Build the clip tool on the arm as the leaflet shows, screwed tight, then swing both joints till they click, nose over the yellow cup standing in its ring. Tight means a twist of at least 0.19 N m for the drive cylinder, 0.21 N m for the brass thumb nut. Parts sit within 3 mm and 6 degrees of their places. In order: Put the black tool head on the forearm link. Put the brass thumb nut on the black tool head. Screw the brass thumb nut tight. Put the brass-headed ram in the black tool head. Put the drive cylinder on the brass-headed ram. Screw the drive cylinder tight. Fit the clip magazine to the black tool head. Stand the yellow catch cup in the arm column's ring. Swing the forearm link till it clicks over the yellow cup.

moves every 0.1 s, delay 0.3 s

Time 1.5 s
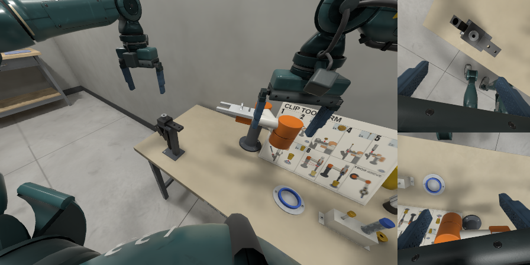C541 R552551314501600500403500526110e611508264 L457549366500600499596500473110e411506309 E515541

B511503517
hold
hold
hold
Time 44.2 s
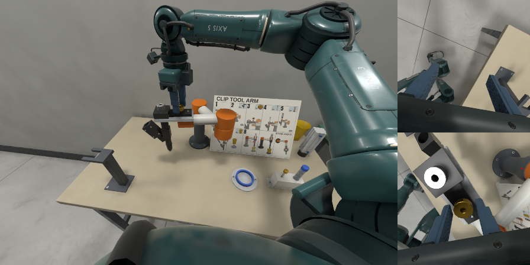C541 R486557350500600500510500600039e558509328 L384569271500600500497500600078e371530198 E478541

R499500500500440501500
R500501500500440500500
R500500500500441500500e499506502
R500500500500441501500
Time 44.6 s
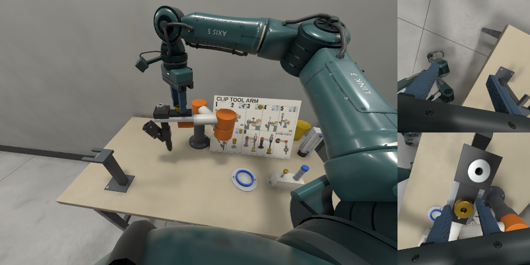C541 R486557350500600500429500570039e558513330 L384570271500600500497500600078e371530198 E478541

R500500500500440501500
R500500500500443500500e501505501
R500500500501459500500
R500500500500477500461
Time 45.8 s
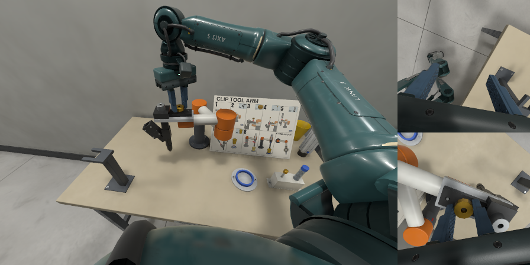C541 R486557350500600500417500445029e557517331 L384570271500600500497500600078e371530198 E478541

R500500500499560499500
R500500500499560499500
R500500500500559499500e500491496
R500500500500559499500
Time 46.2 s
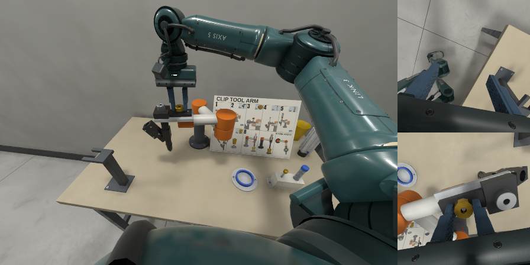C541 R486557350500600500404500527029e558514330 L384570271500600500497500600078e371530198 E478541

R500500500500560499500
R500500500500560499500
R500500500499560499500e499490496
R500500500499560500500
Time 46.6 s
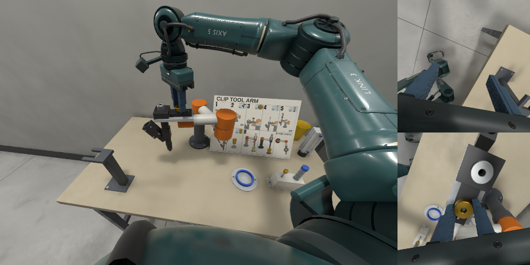C541 R486557350500600500471500596029e558510329 L384570271500600500497500600078e371530198 E478541

R500500500500559500500
R500500500500559499500
R500500500500560499500e498488494
R500500500500560499500
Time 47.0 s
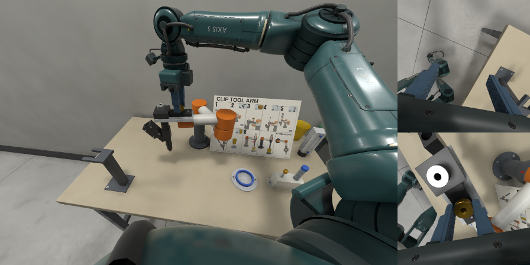C541 R486557350500600500557500582029e558507327 L384570271500600500497500600078e371530198 E478541

R500500500500559499500
R500500500500559499500
R500500500500560499500e497486492
R500500500500560499500
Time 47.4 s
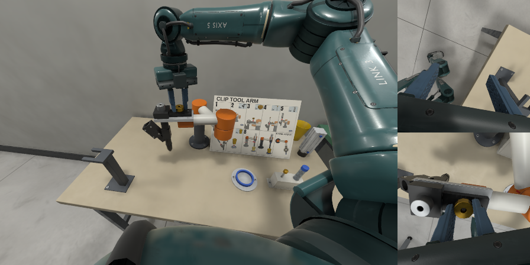C541 R486557350500600500598500518029e557502325 L384570271500600500497500600078e371530198 E478541

R500500500499560499500
R500500500499559499500
R500500500499559499500
R500500500499557499500e493486490
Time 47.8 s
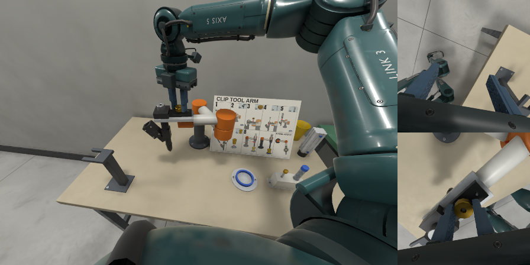C541 R486557350499600500575501434029e556497322 L384570271500600500497500600078e371530198 E478541

R501500500500541499500
R501500500500522499500
R501500500500509500500
R500500500500503500500
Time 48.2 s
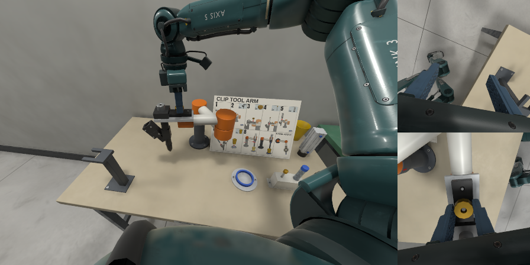C541 R486557350500600500501500400029e553492318 L384570271500600500497500600078e371530198 E478541

hold
hold
R500500500500500500510
hold
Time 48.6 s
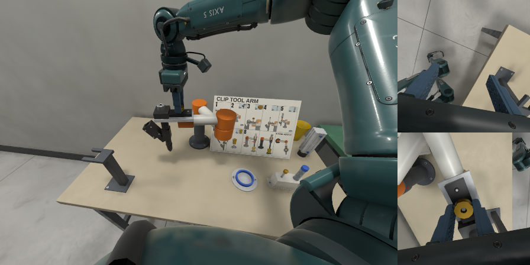C541 R486557350500600500488500401029e553491318 L384570271500600500497500600078e371530198 E478541

hold
hold
R500500500500486500500
R500500500500462500500
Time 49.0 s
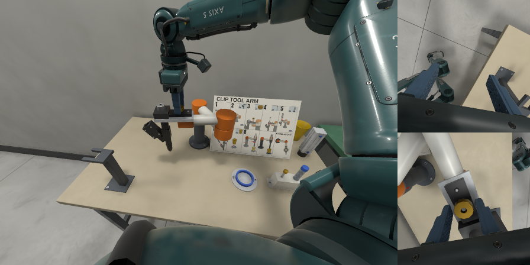C541 R486557350500600500488500401039e553491318 L384570271500600500497500600078e371530198 E478541

R500500500500446500500
R500500500500441501500
R500500500500441501500
R501500500500441500500
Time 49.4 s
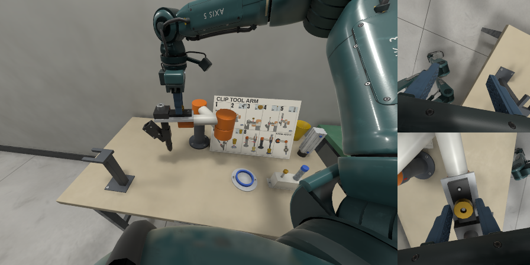C541 R486557350500600500525500403039e555495320 L384570271500600500497500600078e371530198 E478541

R500500500500440500500e502510506
R500500500500440501500
R500500500500441501500
R500501500500441501500
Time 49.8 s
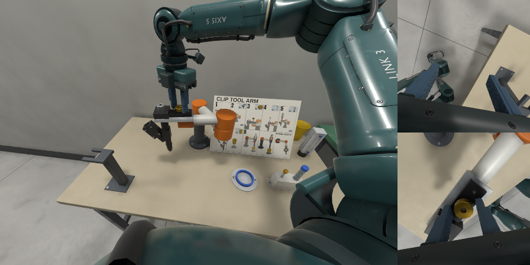C541 R486557350500600500591500458039e556500324 L384570271500600500497500600078e371530198 E478541

R500500500500440500500
R500500500501440501500e501508504
R500500500501440501500
R500500500500440501500
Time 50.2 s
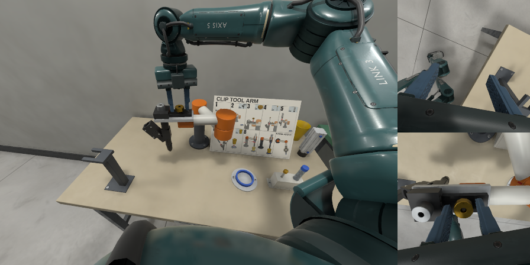C541 R486557350500600499589500545039e557506327 L384570271500600500497500600078e371530198 E478541

R500500500500441500500
R500500500500441500500e500507503
R500500499500440500500
R500500500500440501500
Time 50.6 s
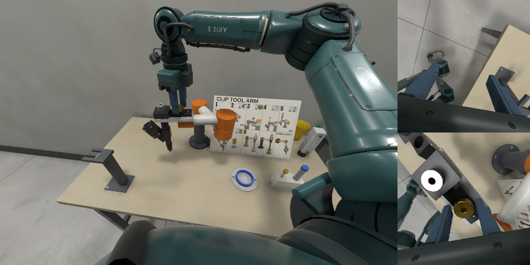C541 R486557350500600500520500598039e558510328 L384570271500600500497500600078e371530198 E478541

R500501500500440501500
R500500500500441501500e500506502
R500500500500441500500
R500500500500440500500
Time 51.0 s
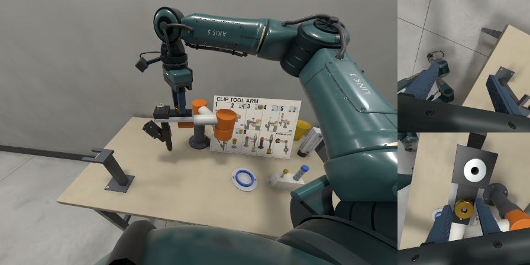C541 R486557350500600500436500577039e558513330 L384570271500600500497500600078e371530198 E478541

R500500500500440500500
R500500500500440501500e500506502
R500500500500450501500
R500500500500469500500
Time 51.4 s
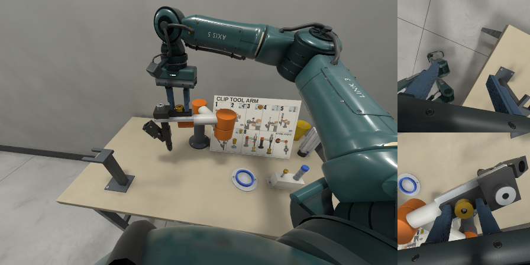C541 R486557350500600500400500498039e558516331 L384570271500600500497500600078e371530198 E478541

R500500500500485500461
R500500500500494500500
hold
hold
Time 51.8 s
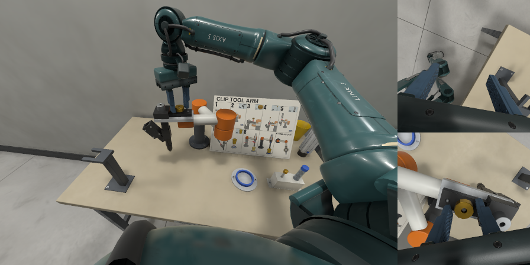C541 R486557350500600500421500439037e557518331 L384570271500600500497500600078e371530198 E478541

hold
hold
R500500500500514500500
R500500500500538499500
R500500500500554499500e501492497
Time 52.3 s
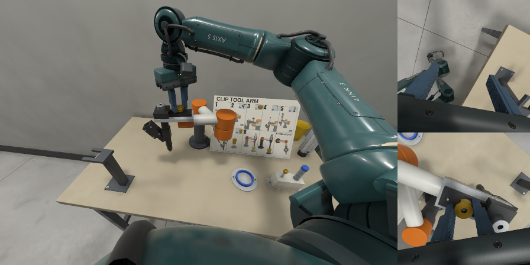C541 R486557350500600500422500438029e558518331 L384570271500600500497500600078e371530198 E478541

R500500500500559499500
R500500500500559499500
R500500500500559499500
R501500500500560499500e501491497
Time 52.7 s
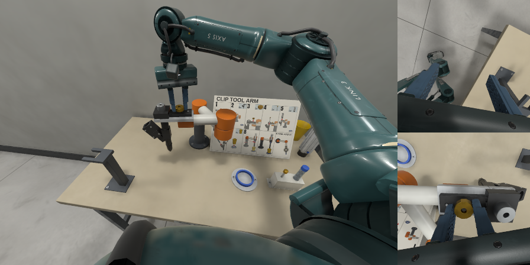C541 R486557350500600500400500504028e558515331 L384570271500600500497500600078e371530198 E478541

R501500500500560499500
R501500500500560499500
R500501500499560499500e499491496
R500501500499560499500
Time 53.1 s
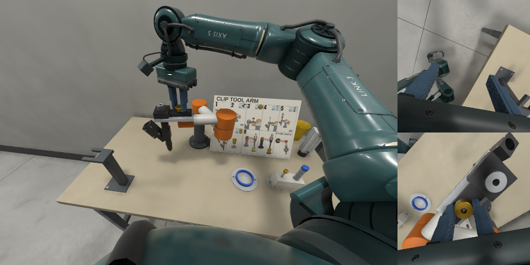C541 R486557350500600500432500573028e558512329 L384570271500600500497500600078e371530198 E478541

R500500500500559499500
R500500500500559499500
R500500500500560500500e500489495
R500500500500560500500
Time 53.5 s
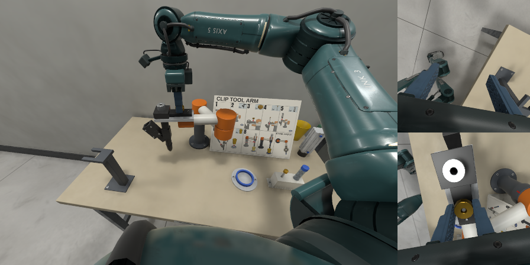C541 R486557350500600500515500599028e558508328 L384570271500600500497500600078e371530198 E478541

R500501499500559499500
R500500499499559499500
R500500499499560499500e498488494
R500500500500549499500
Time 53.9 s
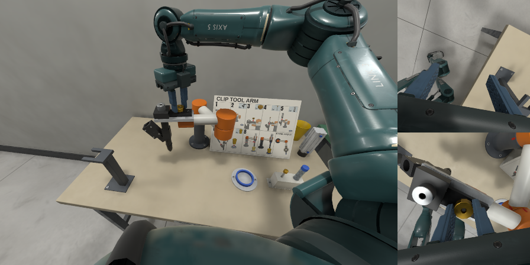C541 R486557350500600500586500550028e557504326 L384570271500600500497500600078e371530198 E478541

R500500500500530499500
R500500500500514500500
R500500500500506500500
hold
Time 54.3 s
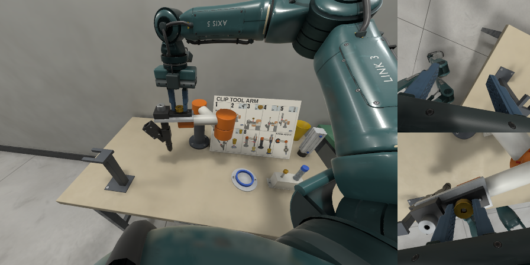C541 R486557350500600500597500477029e557501324 L384570271500600500497500600078e371530198 E478541

hold
R501500500500510500500
R501500500500517500500
R501500500500513500500
